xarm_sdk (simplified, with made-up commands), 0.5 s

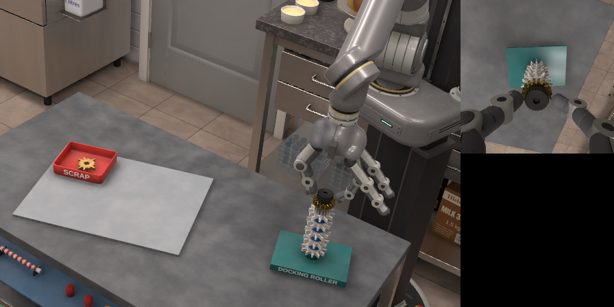R 518 226 207, 0 0 -100, -53 85 0, 38, tips 0 -32 176, 30 124 157, 0 30 178, -30 124 157. Camera 1533 1015 1154, -56 -60 -57, -78 62 10
arm.set_servo_cartesian([518.2, 226.2, 207.2, -180.0, 0.0, -148.2])
arm.set_gripper_position(214)
arm.move_thumb(0.0, -31.8, 176.1)
arm.move_index(30.3, 124.4, 156.6)
arm.move_middle(0.0, 29.9, 177.8)
arm.move_ring(-30.3, 124.5, 157.2)

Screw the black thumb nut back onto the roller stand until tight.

arm.set_servo_cartesian([518.6, 225.7, 207.0, -179.9, 0.0, -96.9])
arm.set_gripper_position(215)
arm.move_thumb(0.0, -31.3, 175.9)
arm.move_index(30.3, 123.8, 157.3)
arm.move_middle(0.0, 29.2, 177.7)
arm.move_ring(-30.3, 124.4, 157.3)
